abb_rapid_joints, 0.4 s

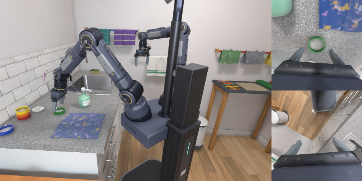R joints -28 15 -12 92 -16 80 20, 428 -169 1155, 0 0 -100, 0 100 0, 110. L joints 24 23 -16 98 -21 35 27, 418 522 963, 16 19 -97, -78 63 0, 90. Torso joints 562. Base. Camera -564 657 1451, 73 -56 -39, -60 -80 3
T_ROB_R: MoveAbsJ [-27.7,15.1,-11.9,91.6,-16.5,79.8,20.0], vmax, fine, tool0;
T_ROB_R: g_MoveTo 110.0;
T_ROB_L: MoveAbsJ [24.3,22.8,-15.8,97.8,-21.3,34.5,26.6], vmax, fine, tool0;
T_ROB_L: g_MoveTo 90.0;
Set_torso [562.3];
Set_base [0.0,0.0,0.0];

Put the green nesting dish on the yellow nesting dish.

T_ROB_L: MoveAbsJ [25.0,25.3,-16.1,98.3,-21.3,31.5,26.9], vmax, fine, tool0;
T_ROB_L: g_MoveTo 86.0;
Set_base [0.0,0.1,0.0];
